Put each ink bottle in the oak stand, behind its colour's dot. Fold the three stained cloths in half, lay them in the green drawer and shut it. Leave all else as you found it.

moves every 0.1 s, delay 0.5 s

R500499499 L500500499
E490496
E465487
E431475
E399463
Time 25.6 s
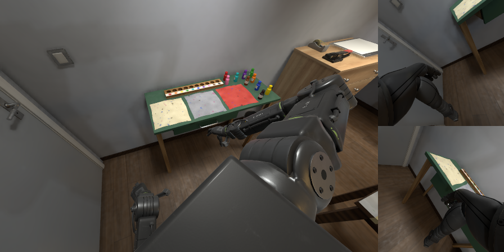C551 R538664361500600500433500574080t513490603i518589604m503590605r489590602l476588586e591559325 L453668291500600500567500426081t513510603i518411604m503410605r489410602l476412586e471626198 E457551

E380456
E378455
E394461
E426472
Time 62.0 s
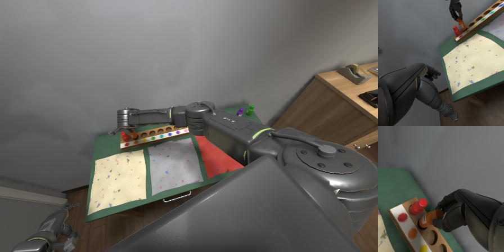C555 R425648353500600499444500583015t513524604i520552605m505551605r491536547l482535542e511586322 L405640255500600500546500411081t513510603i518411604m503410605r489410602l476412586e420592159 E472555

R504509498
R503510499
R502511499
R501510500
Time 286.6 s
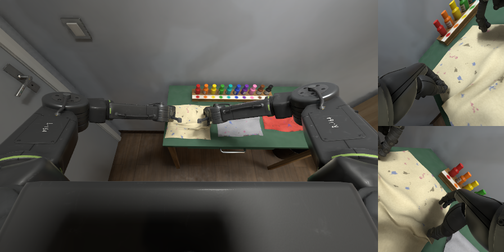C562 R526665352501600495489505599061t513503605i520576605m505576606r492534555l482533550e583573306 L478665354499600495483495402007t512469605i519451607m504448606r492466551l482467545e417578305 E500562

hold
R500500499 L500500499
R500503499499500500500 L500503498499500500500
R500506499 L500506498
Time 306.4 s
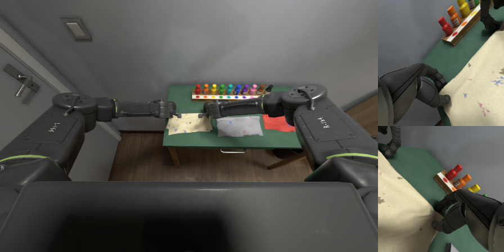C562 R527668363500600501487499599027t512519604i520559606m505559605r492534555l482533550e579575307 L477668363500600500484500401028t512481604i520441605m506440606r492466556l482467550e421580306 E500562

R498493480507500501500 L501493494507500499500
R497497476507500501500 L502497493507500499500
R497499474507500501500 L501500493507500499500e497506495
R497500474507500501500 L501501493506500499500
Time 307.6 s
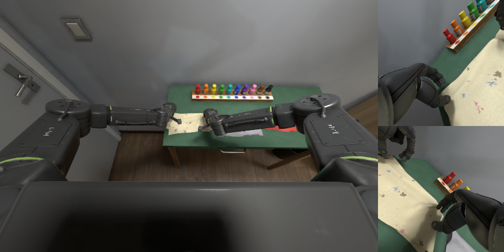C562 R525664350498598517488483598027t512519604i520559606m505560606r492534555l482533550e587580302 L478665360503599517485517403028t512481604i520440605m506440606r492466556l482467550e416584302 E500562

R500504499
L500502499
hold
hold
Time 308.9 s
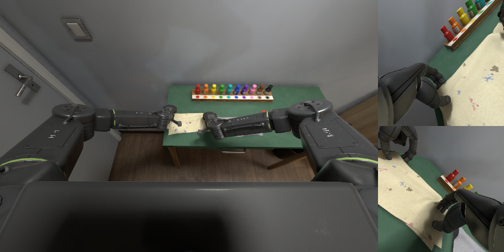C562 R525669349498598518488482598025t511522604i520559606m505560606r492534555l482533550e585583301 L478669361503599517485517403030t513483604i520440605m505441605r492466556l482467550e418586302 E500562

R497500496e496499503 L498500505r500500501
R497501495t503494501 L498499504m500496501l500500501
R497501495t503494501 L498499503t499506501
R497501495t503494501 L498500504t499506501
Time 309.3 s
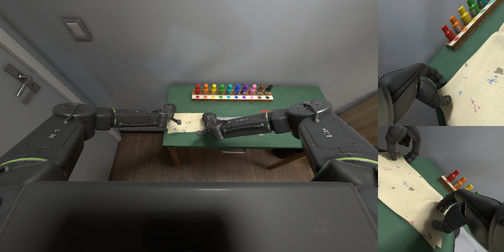C562 R524669348498598518488482598025t512521604i520559606m505560606r492534555l482533550e585583301 L477669363503599517485517403019t513476603i520444605m505444604r492466554l482467549e419586302 E500562

R497501495 L498500505t498505501
R496501495 L497501505t498504501
R496501495t502494501 L497501505t497503500e504498503
R496501495t502494500 L497501505
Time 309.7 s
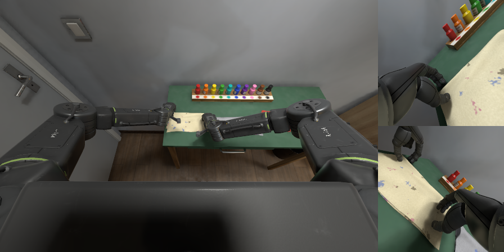C562 R523668347498598518488482598026t512520604i520559606m505560606r492534555l482533550e584582301 L477669365503598517485517403025t514478604i520440605m505440605r492466555l482467550e419586302 E500562

L497502504t496500500
Rt501494500 Lt496498500
Lt495497500
Lt495496500
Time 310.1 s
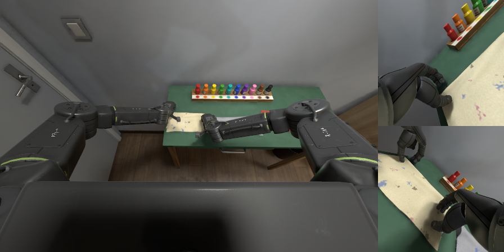C562 R522668346498598518488482598027t513519605i520559606m505560606r492534555l482533550e584583302 L477668367503599517485517403031t515484605i520440605m505440605r492466555l482467550e420585303 E500562

hold
Rt501496501 Lt496496499
Lt496496499
hold
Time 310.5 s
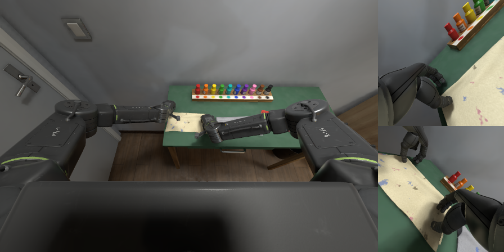C562 R521668345498598518488482598029t513518604i520559606m505560606r492534555l482533550e584583302 L476668368503599517485517403032t514484605i520440605m505440605r492466555l482467550e420585304 E500562

Rt500496501 L499501500
R500500499 L499499500t498498500
R500494499 L499494500
R501488498t500497501 L499488500
R502484497 L500483498t501500500
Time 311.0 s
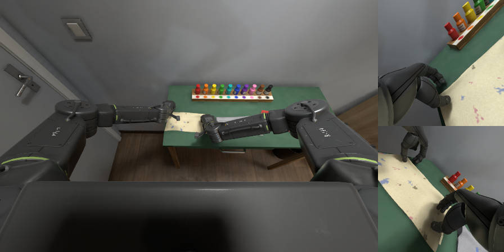C562 R521668345498598518488482598029t513518604i520559606m505560606r492534555l482533550e584583302 L476669368503599517485517403028t511481604i520440605m505440605r492466555l482467550e420585304 E500562

R505482493502500500500t500501500i500502500m500501500 L500481494500500500500t502503500i500499500m500499500
R511481487505501500500t500502499 L501480490498500501500t503503500
R518480481509502501500t500501499i500503500m500503500e521496489 L501479487496501501500t502504500i500497500m500497500
R525480474512503501500 L502479484495501501500
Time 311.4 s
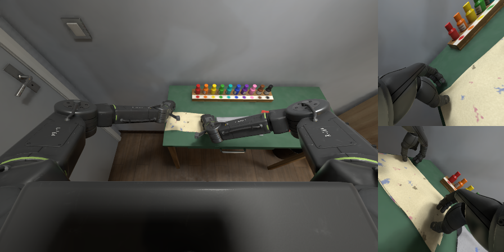C562 R522667344498598518488482598032t513515605i520559606m505560606r492534555l482533550e585582301 L476667368503599517485517403026t510479604i520440605m505440605r492466555l482467550e420584303 E500562

R527480472513504502500t500499500i500502500m500502500e530504475 L501479482495501501500t500502500e490481504
R523483475512503502500e528509472 L502483484495501501500
R517488481509502501500e521510475 L501487488
Re512507484 L500493493
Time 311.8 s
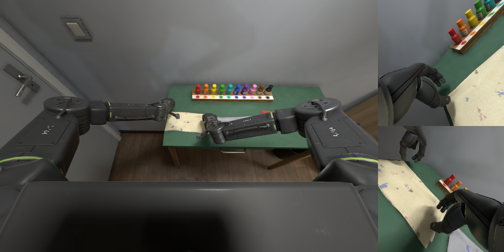C562 R525660341498597522489477597032t513517605i520561606m505561606r492534555l482533550e591580299 L476660365502599515484515402031t512482604i520439605m505439605r492466555l482467550e416580304 E500562

R504498496 L499497497499500500500
hold
hold
hold
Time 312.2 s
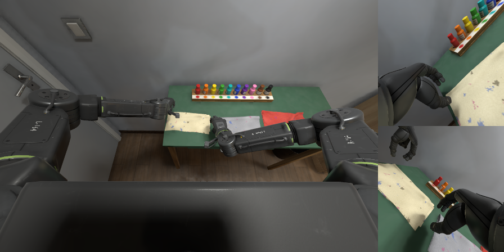C562 R533654333497593536493464593035t513516605i520563606m505563606r492534555l482533550e600582291 L477654360501600510483510402034t513484604i520437605m505437605r492466555l482467550e413574305 E500562

B498499500
B490493500
R500499498 B477485500
B465477500
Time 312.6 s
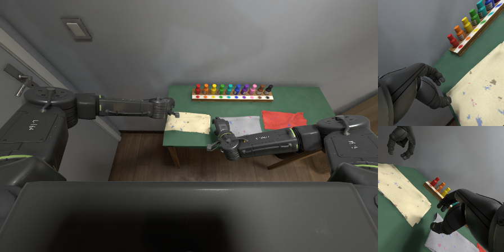C562 R534654332497593537493463592035t513516605i520563606m505563606r492534555l482533550e602583288 L477654359501600509483509402034t513484604i520437605m505437605r492466555l482467550e412573305 E500562

L504496494 B458473500
B458473500
B465477500
B478485500
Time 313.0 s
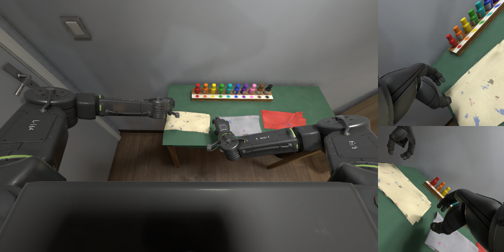C562 R535654331498593537493463593035t513516605i520563606m505563606r492534555l482533550e603582286 L477654358502600508483508402034t513484604i520437605m505437605r492466555l482467550e414573303 E500562

B492494500
hold
hold
hold
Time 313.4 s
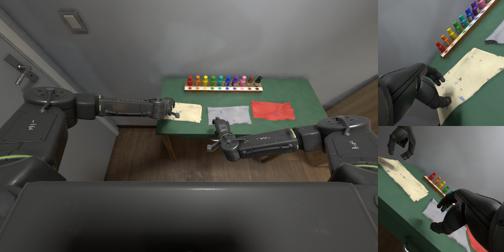C562 R533653333497592538493462592035t513516605i520563606m505563606r492534555l482533550e600583291 L476653360501600510483510402034t513484604i520437605m505437605r492466555l482467550e411574308 E500562

hold
hold
hold
hold
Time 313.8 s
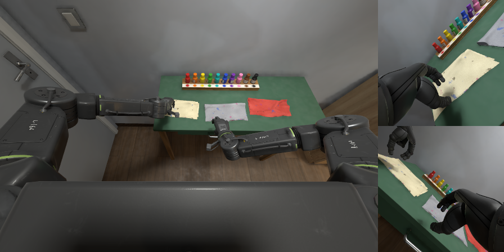C562 R534654332497593537493463593035t513516605i520563606m505563606r492534555l482533550e602583288 L477654359502600508483509402034t513484604i520437605m505437605r492466555l482467550e413573304 E500562

hold
hold
hold
hold
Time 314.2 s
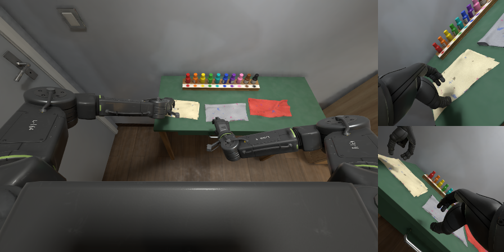C562 R534653332497593538493462592035t513516605i520563606m505563606r492534555l482533550e601583289 L477653359501600509483509402034t513484604i520437605m505437605r492466555l482467550e412574306 E500562

R502500497503500500500
R504501495506501500500e503508491
R506502491510501500500e505515483
R509502488513502501500i500499500e506519476
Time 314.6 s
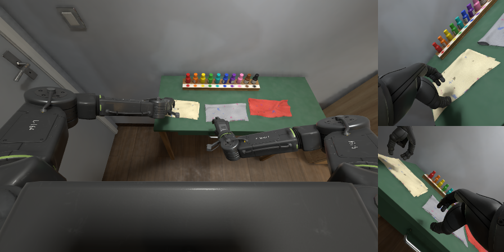C562 R534654332497593537493463592035t513516605i520563606m505563606r492534555l482533550e602583288 L477654359501600509483509402034t513484604i520437605m505437605r492466555l482467550e412573305 E500562

R511503485516502501500e506522472
R513504483518502501500t500501500m500499500e504522471
R514505482520502501500e503522470
R513504482520502501500e502524464
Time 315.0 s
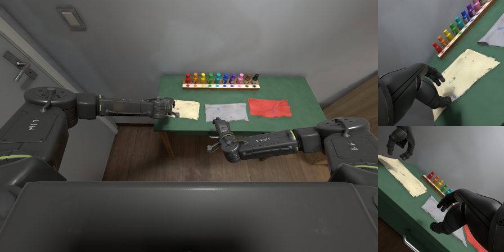C562 R535654331498590543494457590035t513516605i520563606m505563606r492534555l482533550e602585286 L477654359501600509483509402034t513484604i520437605m505437605r492466555l482467550e412573305 E500562

R513504482520502501500e500526458
R514504483520502501500i500499500e498527453
R514505483521502501500e495525452
R514505483520502500500e491524453
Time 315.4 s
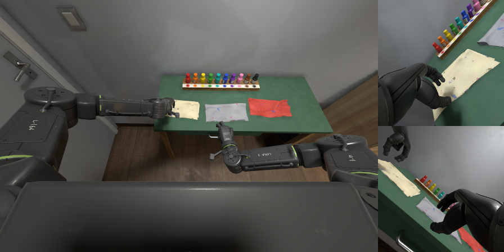C562 R539655327498580560496440580033t513516605i520563606m505562606r492534555l482533550e604593276 L477654359501600509483509402034t513484604i520437605m505437605r492466555l482467550e412574305 E500562

R512505484518502500500e489521457
R511504486516502500500e487518462
R508503489513502501500e488514471
R506502492509501501500e490510479
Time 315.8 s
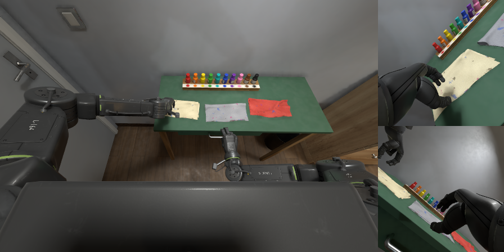C562 R544656322499563578499422563033t513516605i520562606m505562606r492534555l482533550e604601260 L477654359501600509483509402034t513484604i520437605m505437605r492466555l482467550e412574305 E500562

R503501495505501500500
hold
hold
hold
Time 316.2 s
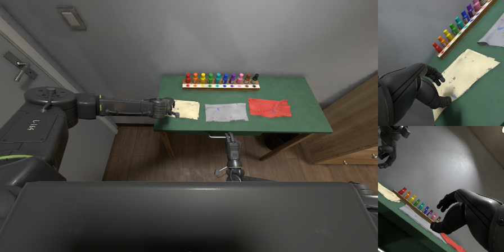C562 R548657317501546589500411546033t513516605i520562606m505562606r492534555l482533550e600608247 L477654359501600509483509402034t513484604i520437605m505437605r492466555l482467550e412574306 E500562

hold
R499501499
R500503499e500504500 Le499501501
R500507499e500508500 L500499499e498503501
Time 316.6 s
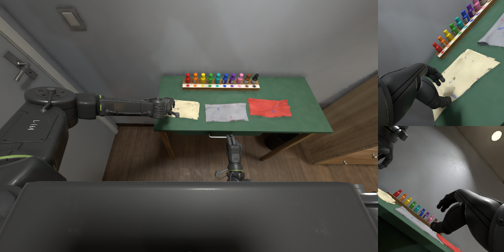C562 R549657316502542591500409542033t513516605i520562606m505562606r492534555l482533550e599609243 L477654359501600509483509402034t513484604i520437605m505437605r492466555l482467550e412574305 E500562

R500510499e501511500 Le497505501
R500513499e500514500 L500498499e496506501
R500516499e500517501 Le495507501
R499519500e500520501 Le494508501
R499521500e500522501 Le494509501
R499523499e500524500 Le494509501
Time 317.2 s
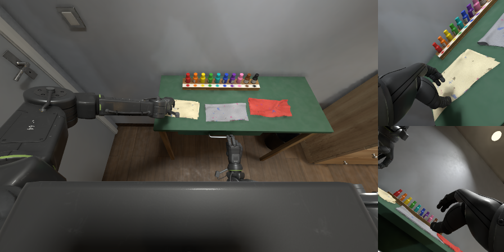C562 R549657316501542591500409542033t513516605i520562606m505562606r492534555l482533550e598610243 L477652360501600509483509402034t513484604i520437605m505437605r492466555l482467550e412573306 E500562

R500524499e500525500 Le494510501
R500525499e500526500 Le494510501
R500525499e500526500 Le495511501
R500526499e500526500 Le495510501
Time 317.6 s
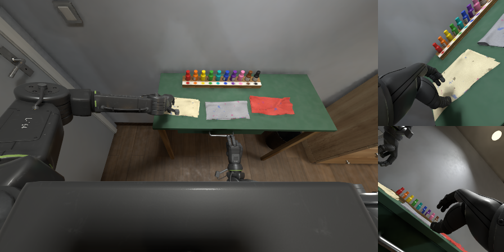C562 R549657316501542591500409542033t513516605i520562606m505562606r492534555l482533550e598610244 L477646359501600509483509402034t513484604i520437605m505437605r492466555l482467550e410569306 E500562

R500525499e500526500 Le495511500
R500525499e500525500 Le495511500
R500523499e501524500 Le496511500
R500521499e501522501 L500500499e497510500
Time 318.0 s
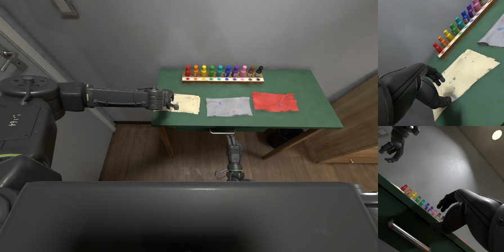C562 R549657316501542591500409542033t513516605i520562606m505562606r492534555l482533550e598610244 L477637360501600509483509402034t513484604i520437605m505437605r492466555l482467550e408564306 E500562

R500519499e501520501 Le497509500
R500516500e500517500 Le498508500
R500513500e500514500 Le498506500
R500510499e500511500 L499500499
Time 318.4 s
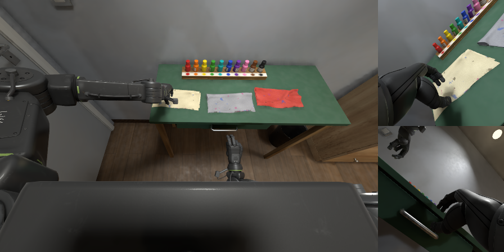C562 R549657316501542591500409542033t513516605i520562606m505562606r492534555l482533550e598610243 L477628359501600509483509402034t513484604i520437605m505437605r492466555l482467550e406559306 E500562

R500507499
hold
hold
hold
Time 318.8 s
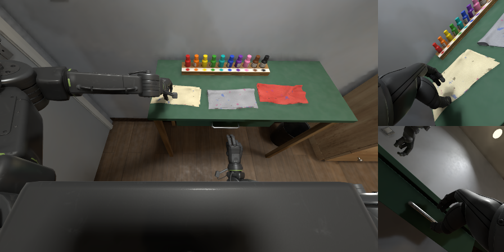C562 R549657316501542591500409542033t513516605i520562606m505562606r492534555l482533550e599610243 L477621360501600509483509402034t513484604i520437605m505437605r492466555l482467550e405555306 E500562

hold
R499500506e498503499
R499500514e495505498
R500500522e492506498
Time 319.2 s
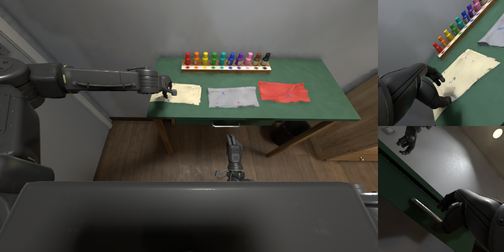C562 R549657316501542591500409542033t513516605i520562606m505562606r492534555l482533550e599609244 L477619360501600509483509402034t513484604i520437605m505437605r492466555l482467550e405553306 E500562

R500500526e490506500
R500500527e489507501 L500500499
R500500527e489507503
R501500522e491506504
R500500518
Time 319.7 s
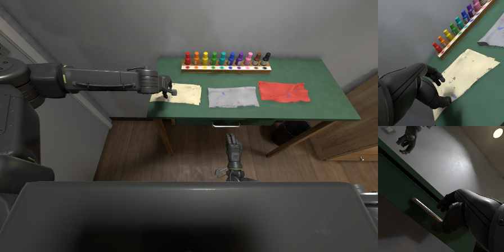C562 R549657320501542591500409542033t513516605i520562606m505562606r492534555l482533550e597610243 L477618360501600509483509402034t513484604i520437605m505437605r492466555l482467550e405553306 E500562

R500500513
R500501512
R500501511
R500501510
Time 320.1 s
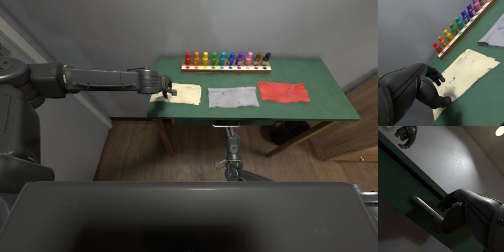C562 R549657329502542591501409542033t513516605i520562606m505562606r492534555l482533550e593613244 L477619360501600509483509402034t513484604i520437605m505437605r492466555l482467550e405553306 E500562

R500500506
hold
hold
hold
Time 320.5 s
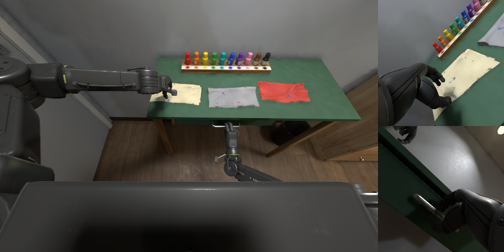C562 R549658335501542591500409542033t513516605i520562606m505562606r492534555l482533550e592613246 L477619359501600509483509402034t513484604i520437605m505437605r492466555l482467550e405553306 E500562

Rt500506500i500494500m500494500
hold
Rt500505500i500494500m500494500
Rt500505500i500494500m500494500
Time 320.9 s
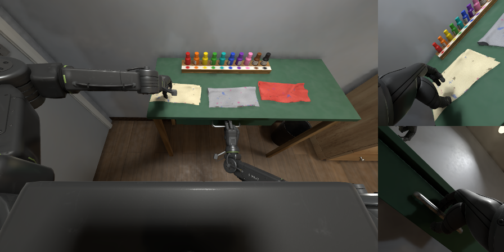C562 R549658337501542591501409542033t513516605i520562606m505562606r492534555l482533550e591614247 L477619359501600509483509402034t513484604i520437605m505437605r492466555l482467550e405553306 E500562

Rt499505500i500494500m500494500
Rt499505500i500494500m500494500
Rt500505500i500494500m500494500
Rt500506500i500494500m500494500
Rt500506500i500493500m500494500
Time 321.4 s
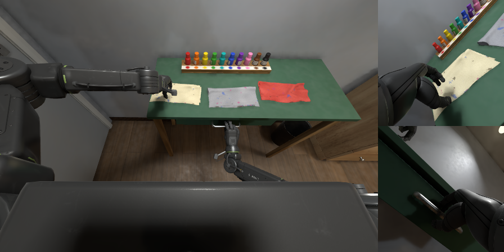C562 R549658337501542591500409542019t513523605i520554606m505555606r492534555l482533550e591614247 L477619359501600509483509402034t513484604i520437605m505437605r492466555l482467550e405553306 E500562

Rt500506499i500496499m500495499
Rt500506499i500498499
Rt502515494i497490496m499493496l500500499
Rt504528485i495483492m498487491r500500498l500500498
